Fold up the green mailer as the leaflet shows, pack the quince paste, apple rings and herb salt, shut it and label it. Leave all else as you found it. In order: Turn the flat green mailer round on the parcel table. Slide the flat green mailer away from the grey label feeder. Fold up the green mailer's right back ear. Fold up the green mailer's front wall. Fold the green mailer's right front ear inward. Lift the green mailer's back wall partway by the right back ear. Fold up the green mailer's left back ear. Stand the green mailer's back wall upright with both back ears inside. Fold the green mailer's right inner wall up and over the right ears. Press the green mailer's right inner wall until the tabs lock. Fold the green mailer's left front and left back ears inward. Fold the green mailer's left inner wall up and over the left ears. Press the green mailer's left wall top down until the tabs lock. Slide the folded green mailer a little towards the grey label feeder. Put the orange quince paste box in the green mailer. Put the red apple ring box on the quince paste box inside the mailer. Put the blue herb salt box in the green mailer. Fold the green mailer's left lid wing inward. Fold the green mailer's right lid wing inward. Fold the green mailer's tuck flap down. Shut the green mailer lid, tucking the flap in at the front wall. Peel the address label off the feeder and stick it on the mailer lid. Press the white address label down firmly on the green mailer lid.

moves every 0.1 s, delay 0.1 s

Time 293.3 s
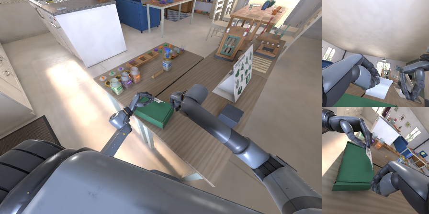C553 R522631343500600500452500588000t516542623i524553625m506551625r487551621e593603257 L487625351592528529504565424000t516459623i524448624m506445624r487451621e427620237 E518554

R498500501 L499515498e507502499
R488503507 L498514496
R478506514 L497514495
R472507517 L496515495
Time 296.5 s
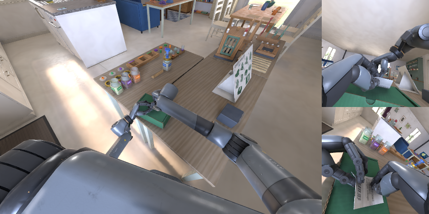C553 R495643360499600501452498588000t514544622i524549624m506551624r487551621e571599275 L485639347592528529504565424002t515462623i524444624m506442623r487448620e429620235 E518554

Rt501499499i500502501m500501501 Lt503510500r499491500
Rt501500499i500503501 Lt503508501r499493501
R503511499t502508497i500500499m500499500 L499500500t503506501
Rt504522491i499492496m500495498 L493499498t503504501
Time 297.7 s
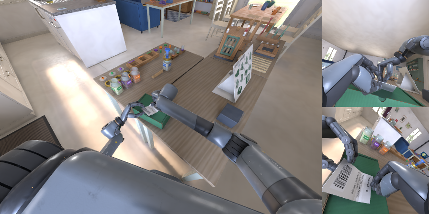C553 R495643360499600501452499588000t514545621i524547623m506551623r487551621e571599275 L472638343592527529504565424018t518471623i525437624m506437624r486436621e423617231 E518554

hold
Lt500499500
Lt499499500
L500502503
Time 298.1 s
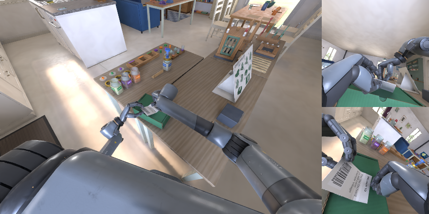C553 R495643360499600501452499588000t514545621i524548623m506551623r487551621e571599275 L472638343592527529504565424016t519469623i525437624m506437624r486436621e422616231 E518554

Rt508530483i499484491m500491495 L500503504t498500500
Rt507523488i499488494m500493497 L500502503
Rt506515493i499493497m500496499
Rt505508496i500497499m500499500
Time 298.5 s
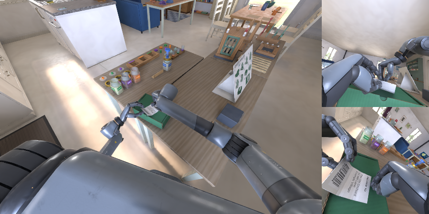C553 R495643360500600501452499588000t514545621i524548623m506551623r487551621e571599275 L472638343592527529504565424016t518470624i525437624m506437624r486436621e422617232 E518554

Rt504505498i500499500m500499501 Lt499499500
R503508501t506520491i499491496m500495498
R503502501t508533482i499483491m500491496 Lt499499500
R505496500 Lt499499500
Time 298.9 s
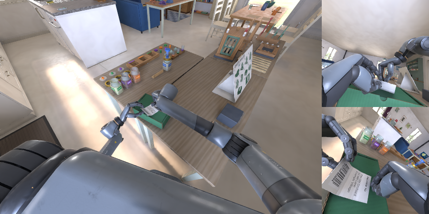C553 R495643360500600501452499588000t514543621i524548624m506551624r487551621e571599275 L472638343592527529504565424017t517470624i525437624m506437624r486436621e422617232 E518554

R507490498i499482490m500490495
R511487494m500489494
R519488489t508530483m500488494
R526489485 Lt500501500
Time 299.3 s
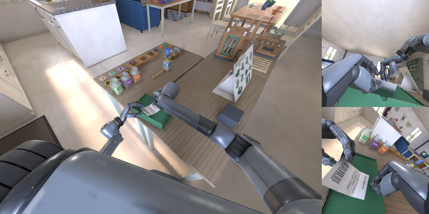C553 R499639358500600500452500588000t514546621i524548623m506552625r487551621e576599272 L472638343592528529504565424016t516469624i525437624m506437624r486436621e422617231 E518554

R528490484
R528491484t507528484i499483491m500489494
R527491485t506521489i499488494m500491496
R523492487t504514493i499492497m500494497 Lt501500500
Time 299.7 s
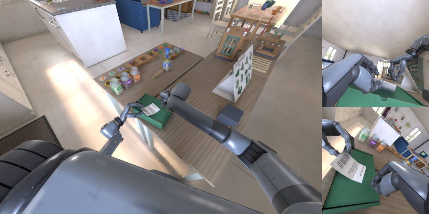C553 R511634351500600501452499588000t514547621i524548623m506553625r487551621e587600265 L472638343592528529504565424017t516470624i525437624m506437624r486436621e422617231 E518554

R512496493t503506497i500497499m500497499
Rt502498500i500500501m500499500
Rt501497500i500502501m500500501
hold
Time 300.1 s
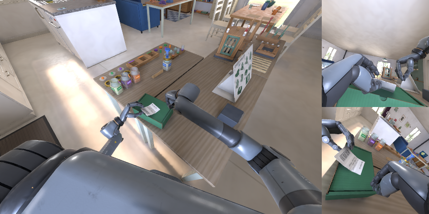C553 R516633348500600500452500588000t514544621i524550625m506553625r487551621e590600264 L472638343592528529504565424017t517470624i525437624m506437624r486436621e422617231 E518554

hold
hold
Rm500500499 L500499498
L500499498
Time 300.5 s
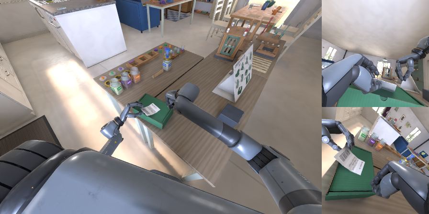C553 R516633348500600500452500588000t515542621i524552625m506553626r487551621e590600264 L472638343592528529504565424017t517470624i525437624m506437624r486436621e422616231 E518554

hold
Ri500499500m500499500
Rt501501500
hold
Rm500499499 Lt500494500i500504500m500505500r500505500
Ri500499500m500499499
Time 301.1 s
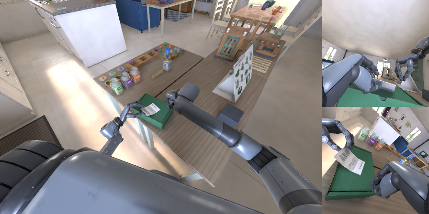C553 R516633348500600500452500588000t515542621i524551625m506553626r487551621e590600264 L472638343592528529504565424017t517470624i525437624m506437624r486436621e422616231 E518554

Lt500494500i500504500m500505500r501506500
Rm500499500 Lt500494500i500505500m500505500r501506500
Lt500495500m500505500r501506500
Rm500498499 Lt500494500i500505500m500505500r500505500
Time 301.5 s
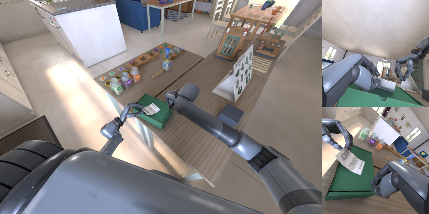C553 R516633348500600500452500588000t515542621i524552625m506553625r487551621e590600264 L472638343592528529504565424004t517463624i525442625m506443625r487443621e422616231 E518554

Rt501502500 Li500505500m500504500
Lt500497498i500501499m500500499r500504500
Lt501493497i500503498m500501499
Rm500498499 Lt501491496i500503498
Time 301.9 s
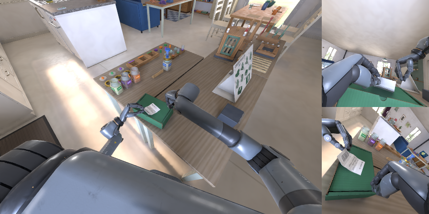C553 R516633348500600500452500588000t515542622i524552625m506552625r487551621e590600264 L472638343592528529504565424000t517461625i524445625m506447625r487448621e422616231 E518554

Ri500498499 Lm500502499
Lm500503499
Lt500493498
hold
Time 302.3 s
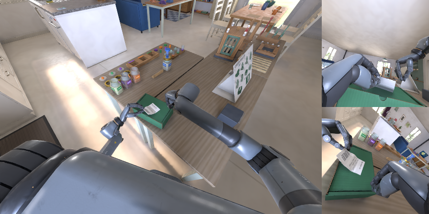C553 R516633348500600500452500588000t515542622i524552625m506552625r487551621e590600264 L472638343592528529504565424000t517459623i524445624m506446625r487450622e422616231 E518554

hold
Lr500501499
hold
hold
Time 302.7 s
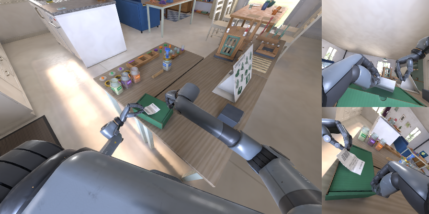C553 R516633348500600500452500588000t515542622i524552625m506552625r487551621e590600264 L472638343592528529504565424000t517459623i524445624m506446625r487451621e422616231 E518554

hold
L501496502
L503491504
L504490504
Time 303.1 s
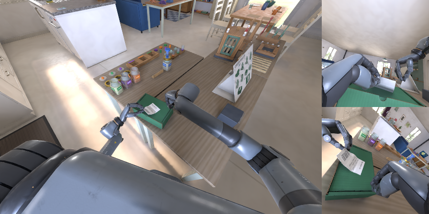C553 R516633348500600500452500588000t515542622i524552625m506552625r487551621e590600264 L472637343592527529504565424000t517459623i524445624m506446625r487451621e422616231 E518554

L504490503
L504490503
L504489503
L504489503
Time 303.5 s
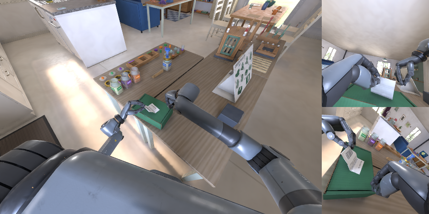C553 R516633348500600500452500588000t515542622i524552625m506552625r487551621e590600263 L474632345592528529504565424000t517459623i524445624m506447625r487451621e421616231 E518554

L504490504
L504490504
L504490503
L504489502
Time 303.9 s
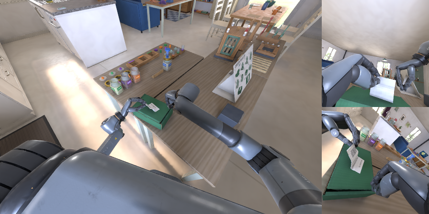C553 R516633348500600500452500588000t515542622i524552625m506552625r487551621e590600263 L476629346592528529504565424000t517459623i524445624m506447625r487451621e421616232 E518554

L503489502
L501494501
hold
L500500500
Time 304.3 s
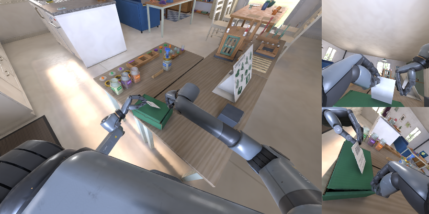C553 R516633348500600500452500588000t515542622i524552625m506552625r487551621e590600264 L477625347592528529504565424000t517459623i524445624m506447625r487451621e419616233 E518554

hold
R498500498
R490501490
R481502482500499500500
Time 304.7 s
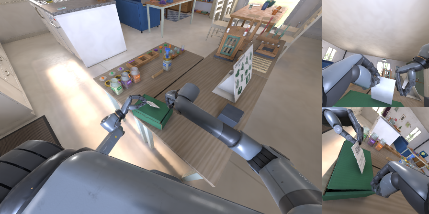C553 R515633348500600500452500588000t515542622i524552625m506552625r487551621e589600263 L477625347592528529504565424000t517459623i524445624m506447625r487451621e420616233 E518554

R476502479
R475503478e493505498 L500500500t501494498i500504499m500503498r500501499
R476503478500499500500 L501499503
R478504480 L502499506
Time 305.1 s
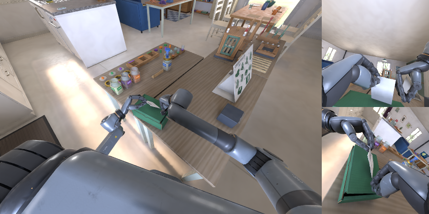C553 R506634340500600500452500587000t515542622i524552625m506552625r487551621e587603262 L477625348592528529504565424000t517459623i524445624m506447625r487451620e420616233 E518554

R485506487 L503499508
R494509495 L502499508
R499511499 L502499507
R500511499 L503498507
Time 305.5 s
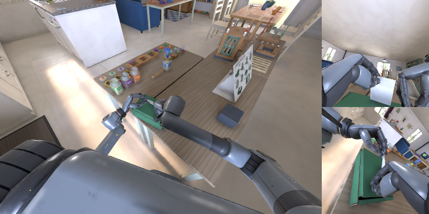C553 R500638334500600500451500587000t515542622i524552625m506552625r487551621e584605261 L478625351592527529504565424000t517459623i524445625m506447624r487452620e420617237 E518554

R500511499 L503498507
R500511499 L502499507
R499511499
R499510499
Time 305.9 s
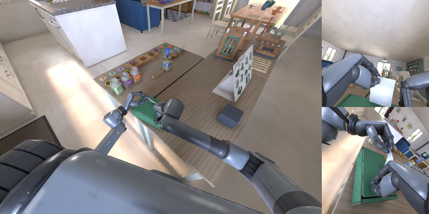C553 R499642334500600500451500587000t515542622i524552625m506552625r487551621e584607259 L479624354592527529504565424000t517459623i524445625m506447624r487452620e420617239 E518554

R499506499m500498499 L500498500
R500504499 L500496501
L500495501
L501495501
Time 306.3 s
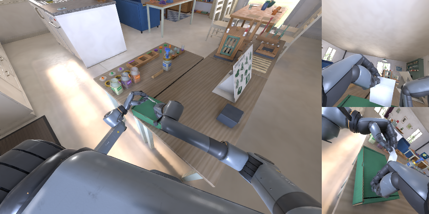C553 R499643334500600501451499587000t515542622i524552625m506551625r487551621e583607259 L479623354592528529504565424000t517459623i524445625m506447624r487452620e419617240 E518554

L501495501
L501495502
L500497501
Le503501499
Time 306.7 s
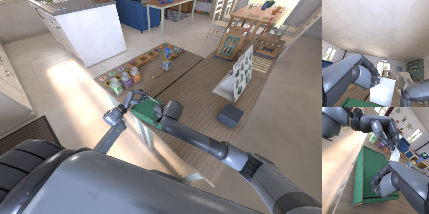C553 R499643334500600501451499587000t515542622i524551625m506551624r487551621e583607259 L479621355592528529504565424000t517459623i524445625m506447624r487452620e419617240 E518554

Rm500499500
hold
R501503499
R501497499
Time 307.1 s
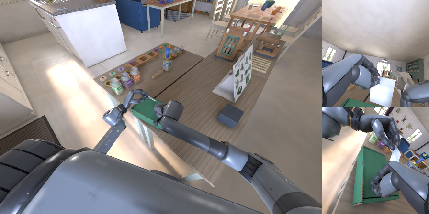C553 R499643334500600501451499587000t515542622i524551625m506551625r487551621e583607259 L479621354592528529504565424000t517459623i524445625m506447624r487452620e419617240 E518554

R503489499
R507483502
R513483506
R522486512 L505499497500495500500
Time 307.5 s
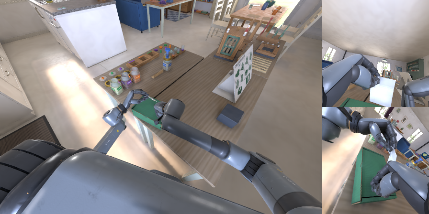C553 R501639334500600500451500587000t515542622i524552625m506552625r487551621e585606260 L479621354592527529504565424000t517459623i524445625m506447624r487452620e420617239 E518554

R530487518m500498499 L509499495500490500500
R534487520 L511499494500488500500
R532488518 L511499493500489500500
R519493511 L511499493500489499500e526502479
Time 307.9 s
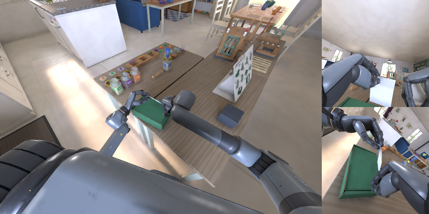C553 R514633341500600500451500587000t515542622i524552625m506552625r487551621e592601260 L483621353587528541515565426000t517459623i524445625m506447624r487452620e430619231 E518554

L509499494500489500500
L505499497500493500500
hold
hold
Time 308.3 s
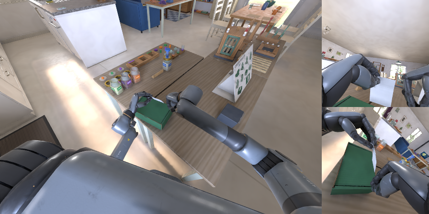C553 R517632343500600500451500587000t515542622i524552625m506552625r487551621e593600261 L486620351581527551524565428000t517459623i524445625m506447624r487452620e437619225 E518554

hold
hold
R500500500
L500503501500501501500
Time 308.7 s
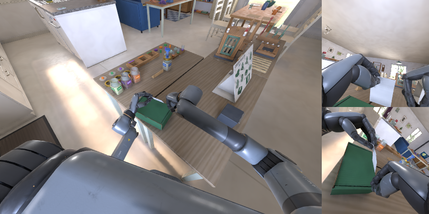C553 R517632343500600500451500587000t515542622i524552625m506552625r487551621e593600261 L486620351581527551524565428000t517459623i524445625m506447624r487452620e437619225 E518554

L500508504501504503500
L500511505502505503500
L500510503
L500509499
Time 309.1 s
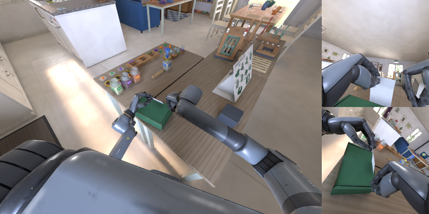C554 R517632343500600500451500587000t515542622i524552625m506552625r487551621e593600260 L486624352583529548518567428000t517459623i524445625m506447624r487452620e435620229 E518554

L499508497
L497509495e496498497
L495510493e494497495
L494510492e495496493
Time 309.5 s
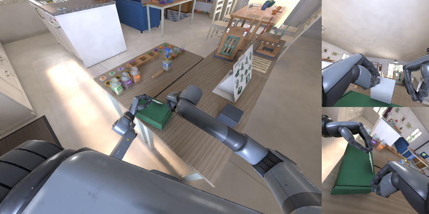C553 R517632343500600500451500587000t515542622i524552625m506552625r487551621e593600261 L484628351583529548518567428000t517459623i524445625m506447624r487452620e434619227 E518554

L494510492e494496494
R494502503 L495511492e492497496
R482505508 L496512493e492497497
R473507513500501500500 L497513494e493497498
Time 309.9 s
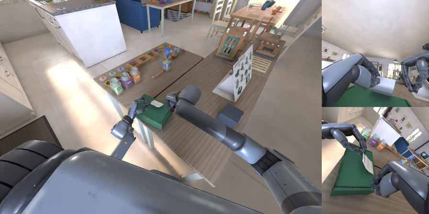C553 R515632344500600500451500587000t515542622i524552625m506552625r487551621e592600261 L482632348583529548518567428000t517459623i524445625m506447624r487452620e431618226 E518554

R471509515 L497513496e495498499
R477507511500501500500 L497513496e496499500
L498513496e496499501
R499500500 L499510497
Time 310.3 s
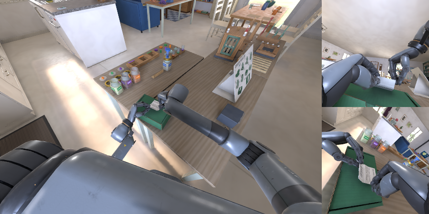C554 R505636349500600500452500588000t515542622i524552625m506552625r487551621e582600268 L481639345583529548518567428000t517459623i524445625m506447624r487452620e429617225 E518554

L500505498
hold
Lt500494498i500505498r500499500
hold
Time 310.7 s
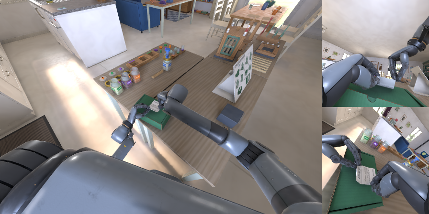C553 R505636349500600500452500588000t515542622i524552625m506552625r487551621e582600268 L481640345583529548518567428000t517459623i524445625m506447624r487452620e429617225 E518554

R494503502
R484509506
R479512508 Lr500499501
R483511507
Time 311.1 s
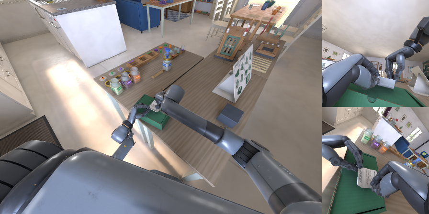C553 R500638351500600500452500588000t515542622i524552625m506552625r487551621e579601269 L481640345583529548518567428000t517459623i524445624m506447624r487451620e429617225 E518554

R490509504
R497508501
R500507499
R500508499
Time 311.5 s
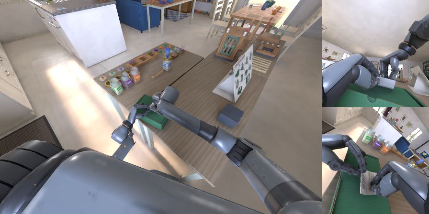C553 R496642353500600500452500588000t515542622i524551625m506552625r487551621e574601270 L481640345583529548518567428000t516460623i524445624m506447624r487450621e429617225 E518554

R500508500
hold
hold
R502506499 Lt502494498i500502499m500501499r500501500
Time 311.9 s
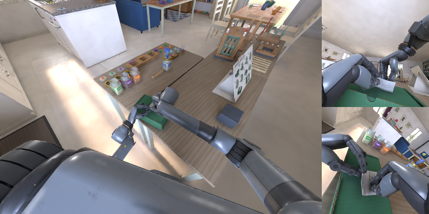C553 R496643353499600501452499588000t515541622i524550624m506551625r487551621e574601270 L481640345583529548518567428000t516461624i524446624m506448624r487450621e429617226 E518554

Lt501498500i500501500m500501500
Rt501502499 Lt500501500i500499500m500499500r500499500
Ri500501500 Lt500502500m500499500r500498500
Lt500503500i500498500m500498500r500497500
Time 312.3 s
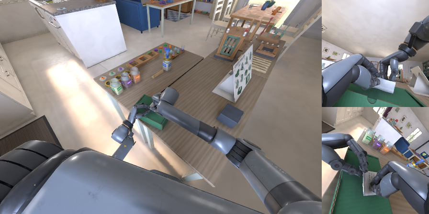C553 R496643353499600501452499588000t515541622i524550624m506551625r487551621e574602270 L481640345583529548518567428000t516461624i524445624m506447624r487450621e429617226 E518554

Lt500503500i500498500m500497500r500497500
Lt500507500i501494500m500494500r499493500
Lt501509499i501493500m500492500r499492500
Ri500501501 Lt501509499i500495500r499491500
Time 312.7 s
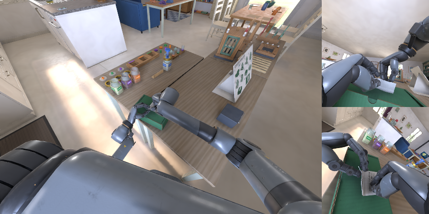C553 R496643353499600501452499588000t515541622i524550624m506551624r487551621e574602271 L481640345583529548518567428008t516465624i525441624m506442624r487444621e429617226 E518554

Lt501508500
Rt501502499 Lt502508501i500497501m500496501r500495500
L500499502t501502501i500496501m500496501r500496500
L500498503t500501500i500495500m500496500r500495500
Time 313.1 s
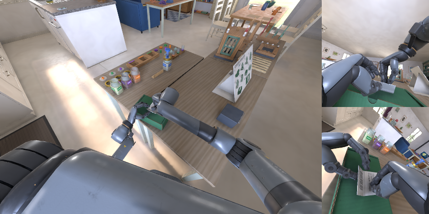C553 R496643353500600501452499588000t515541622i524550625m506551624r487551621e574602271 L481640345583529548518567428022t517475623i525436625m506436625r486436621e429617226 E518554

L500498504t500501500i500495500m500495500r500495500
L500498503t500501500i500498500m500498500r500498500
L499498503t500504500i500495500m500495500r500495500
L499498503t500502500i500498500m500498500r500498500
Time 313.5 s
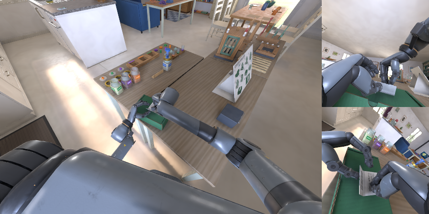C553 R496643353500600501452499588000t515540622i524550625m506550624r487551621e574602271 L481639346583529548518567428029t517476623i526430625m506431625r485430621e428617227 E518554

L500498504t500506500i501494500m500494500r499494500
L500498504m500495500
hold
hold
